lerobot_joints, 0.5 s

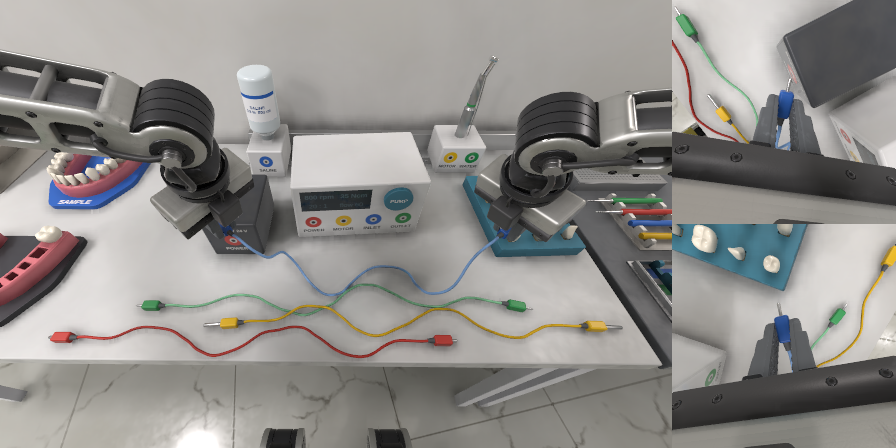R joints 106 55 -117 124 -108 85 -54, 399 -273 130, 20 -30 -93, -83 -56 0, 14. L joints 108 42 -116 123 -101 78 -46, 398 178 138, 22 15 -96, 78 -62 8, 14. Torso joints 414. Base. Head 0 50. Camera 117 0 482, 64 0 -77, 0 -100 0
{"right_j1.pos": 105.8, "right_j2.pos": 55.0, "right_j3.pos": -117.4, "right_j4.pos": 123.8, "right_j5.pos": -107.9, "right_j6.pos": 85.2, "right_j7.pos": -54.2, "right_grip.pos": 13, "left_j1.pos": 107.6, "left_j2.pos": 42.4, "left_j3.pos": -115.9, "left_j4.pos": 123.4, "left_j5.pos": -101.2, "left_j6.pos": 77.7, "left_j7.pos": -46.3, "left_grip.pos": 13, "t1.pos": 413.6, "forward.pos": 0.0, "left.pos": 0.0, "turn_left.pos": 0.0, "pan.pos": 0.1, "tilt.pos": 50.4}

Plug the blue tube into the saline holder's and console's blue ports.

{"right_j1.pos": 107.1, "right_j2.pos": 47.1, "right_j3.pos": -112.7, "right_j4.pos": 126.0, "right_j5.pos": -105.7, "right_j6.pos": 83.8, "right_j7.pos": -64.1, "right_grip.pos": 0, "left_j1.pos": 106.5, "left_j2.pos": 35.8, "left_j3.pos": -111.7, "left_j4.pos": 104.3, "left_j5.pos": -94.8, "left_j6.pos": 74.7, "left_j7.pos": -80.2, "left_grip.pos": 0, "t1.pos": 413.3, "forward.pos": 0.0, "left.pos": 0.0, "turn_left.pos": 0.0, "pan.pos": 0.0, "tilt.pos": 50.4}
